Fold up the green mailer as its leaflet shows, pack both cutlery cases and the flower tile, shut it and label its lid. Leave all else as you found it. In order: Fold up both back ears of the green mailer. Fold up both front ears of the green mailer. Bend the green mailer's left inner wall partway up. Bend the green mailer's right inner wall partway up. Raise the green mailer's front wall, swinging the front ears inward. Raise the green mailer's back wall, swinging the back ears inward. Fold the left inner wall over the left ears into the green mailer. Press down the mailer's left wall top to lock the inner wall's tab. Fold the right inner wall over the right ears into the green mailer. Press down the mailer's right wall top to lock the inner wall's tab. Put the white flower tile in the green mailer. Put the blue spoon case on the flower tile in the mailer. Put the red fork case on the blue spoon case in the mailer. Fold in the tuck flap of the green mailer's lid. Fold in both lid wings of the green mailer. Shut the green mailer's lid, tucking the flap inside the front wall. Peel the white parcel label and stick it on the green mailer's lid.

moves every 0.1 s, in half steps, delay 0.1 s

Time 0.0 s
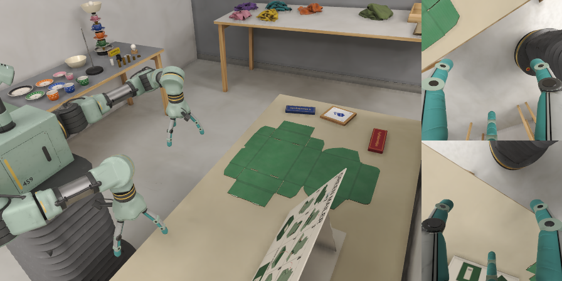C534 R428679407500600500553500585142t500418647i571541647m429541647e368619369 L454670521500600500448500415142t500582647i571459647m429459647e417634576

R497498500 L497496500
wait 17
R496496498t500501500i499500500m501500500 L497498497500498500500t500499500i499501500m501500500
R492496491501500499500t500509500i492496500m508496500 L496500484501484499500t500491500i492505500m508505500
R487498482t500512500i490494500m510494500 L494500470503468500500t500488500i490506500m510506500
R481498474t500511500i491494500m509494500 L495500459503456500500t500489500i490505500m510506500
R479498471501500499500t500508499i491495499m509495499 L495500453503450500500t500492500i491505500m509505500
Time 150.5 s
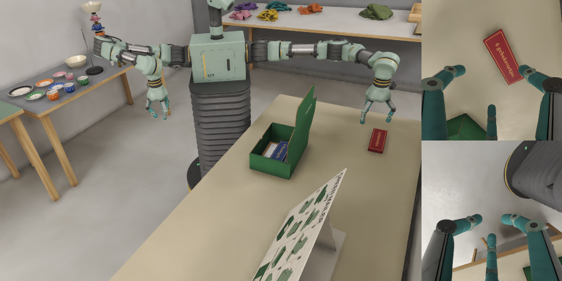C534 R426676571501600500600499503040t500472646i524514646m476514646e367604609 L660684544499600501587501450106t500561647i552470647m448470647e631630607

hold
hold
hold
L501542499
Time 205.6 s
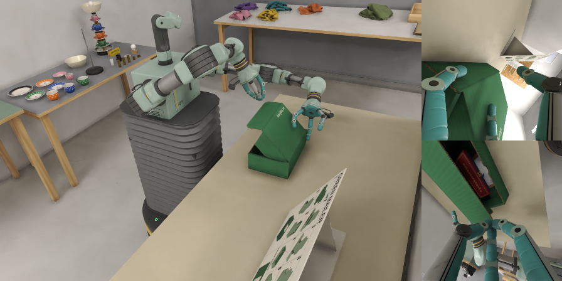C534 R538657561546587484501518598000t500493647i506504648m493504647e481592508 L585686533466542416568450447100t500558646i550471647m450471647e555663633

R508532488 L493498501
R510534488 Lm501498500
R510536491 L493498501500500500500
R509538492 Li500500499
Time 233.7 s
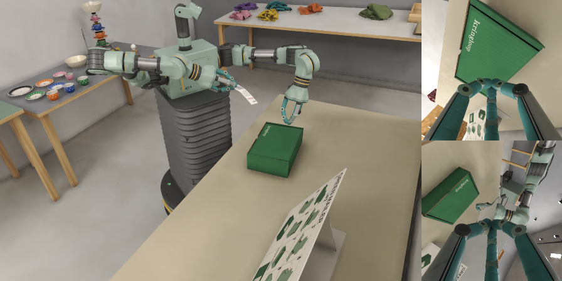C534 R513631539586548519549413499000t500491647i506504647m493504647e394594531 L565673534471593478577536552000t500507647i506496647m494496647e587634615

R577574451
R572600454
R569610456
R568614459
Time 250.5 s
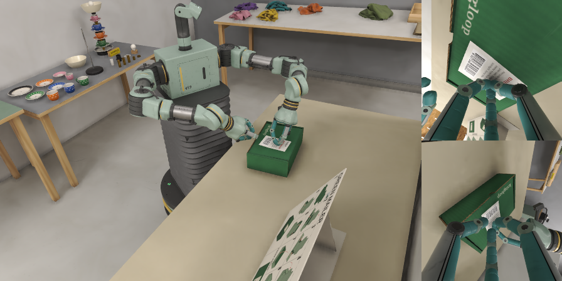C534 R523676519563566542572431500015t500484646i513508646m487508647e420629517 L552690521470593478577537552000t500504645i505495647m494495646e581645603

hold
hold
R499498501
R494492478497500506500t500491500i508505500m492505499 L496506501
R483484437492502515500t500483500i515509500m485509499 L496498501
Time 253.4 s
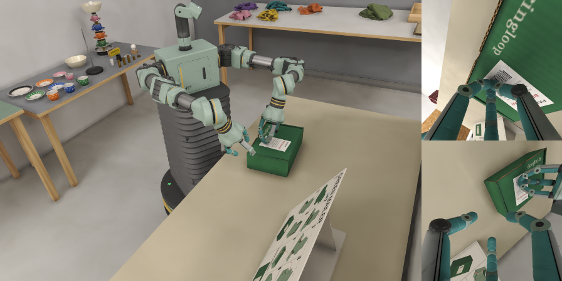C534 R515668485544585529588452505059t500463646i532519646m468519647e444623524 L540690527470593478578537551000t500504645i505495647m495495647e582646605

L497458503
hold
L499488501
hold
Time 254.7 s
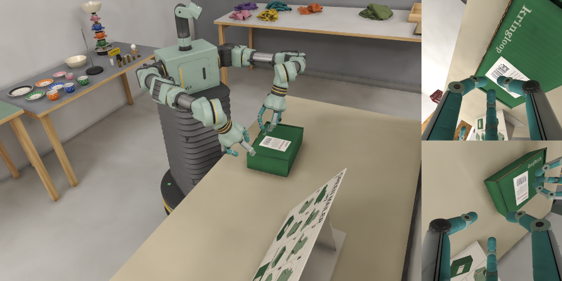C534 R515668485545585529588452505059t500463646i532519646m468519647e444623524 L544677534470593478578537551039t500528646i523485647m477485647e586639611

R495498507 L546464615i507496500
L545466618t500502500i502499500m498499500
L545466618
L544464617t500499500i500501500m500501500
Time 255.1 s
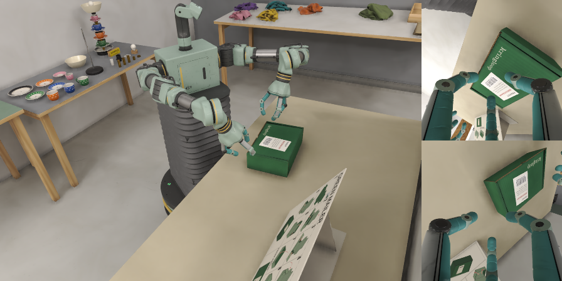C534 R515668485544585529588452505059t500463646i532519646m468519647e444623524 L552671555470593478577537551054t500535646i530482647m470482647e593637628

L544464617
L544466617
L542468611m501501500
L530476581
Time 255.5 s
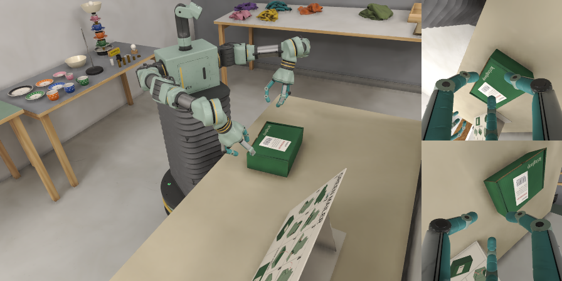C534 R515668485544585529588452505059t500463646i532519646m468519647e444623524 L559666571470593478577537551053t500534646i530482647m470483647e597636647

L515484546
hold
hold
L497498500
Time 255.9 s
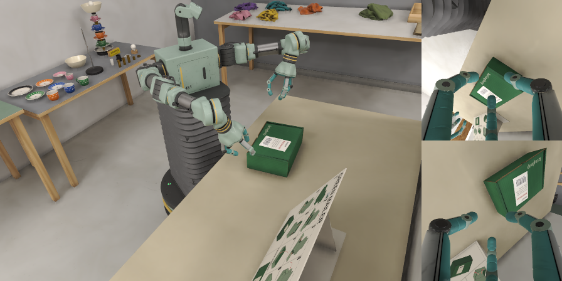C534 R515668485544585529588452505059t500463646i532519646m468519647e444623524 L561665576470593478578537551052t500534646i530482647m471483647e597635652

hold
hold
hold
hold
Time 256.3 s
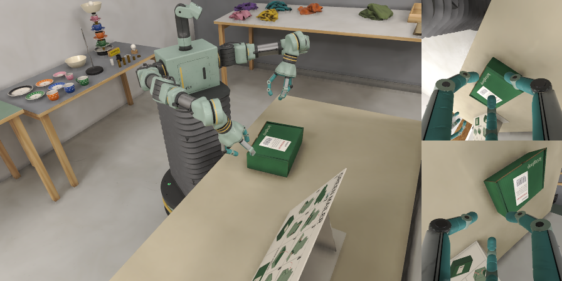C534 R515668486544585529588452505059t500463646i532519646m468519647e444623524 L561665576470593478578537551052t500534646i530482647m471483647e597635652

hold
hold
hold
hold
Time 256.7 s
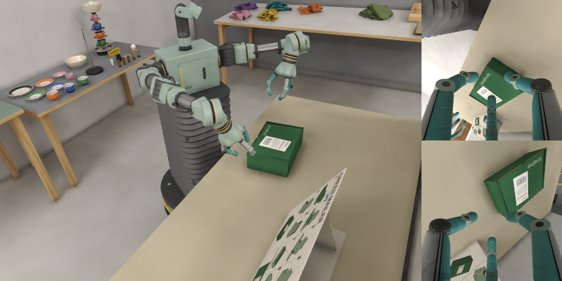C534 R515668485544585529588452505059t500463646i532519646m468519647e444623524 L561665576470593478578537551052t500534646i530482647m471483647e597635652

hold
hold
hold
hold
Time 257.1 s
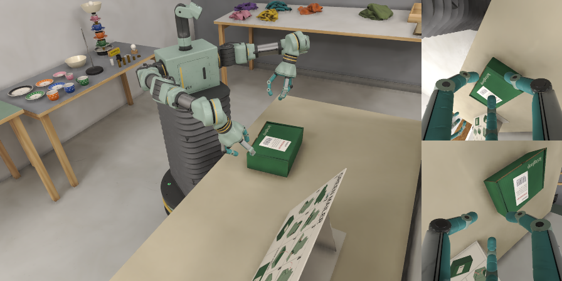C534 R515668485544585529588452505059t500463646i532519646m468519647e444623524 L561665576470593478578537551052t500534646i530482647m471483647e597635652

done
